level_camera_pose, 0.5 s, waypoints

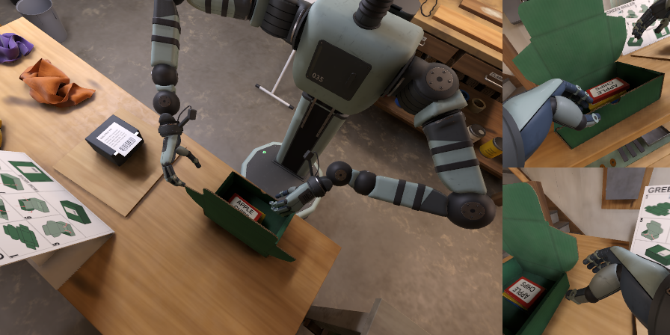R -101 665 302, 65 62 -43, -55 0 -83, 57, tips 13 5 104, 18 74 105, 3 74 105, -11 75 102. L 157 729 256, -55 82 16, 54 20 82, 22, tips 12 -22 104, 17 -56 105, 4 -56 105, -10 -57 102. Base. Camera 805, 10 89 44, 99 -11 0
R475666326565562457445500417057t500500500i500500500m500500500r500500500 L539682314445582516554520582022t500500500i500500500m500500500r500500500 B500500500

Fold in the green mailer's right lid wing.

R475666325565562457445500417057t500499500 L539686314445582516554521581022t500501500i500499500
